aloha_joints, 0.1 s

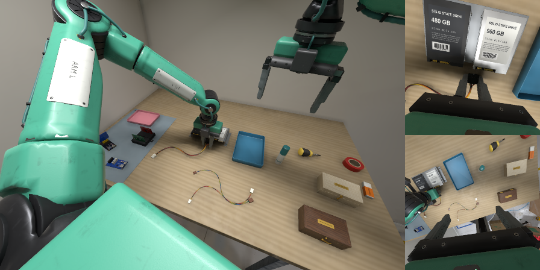R joints 122 13 -91 89 -58 97 -102, 500 38 334, 0 0 -100, 0 -100 0, 110. L joints -53 141 34 113 -71 53 -116, 531 265 30, -1 0 -100, 18 -98 0, 23. Torso joints 602. Camera 126 45 516, 62 38 -69, 52 -85 0
[-0.925, 2.462, 0.588, 1.971, -1.246, 0.930, -2.025, 0.21, 2.137, 0.222, -1.583, 1.558, -1.019, 1.686, -1.776, 1.00, 0.602]

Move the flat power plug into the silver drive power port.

[-0.975, 2.479, 0.661, 1.944, -1.258, 0.960, -1.992, 0.00, 2.136, 0.221, -1.584, 1.559, -1.020, 1.685, -1.775, 1.00, 0.603]
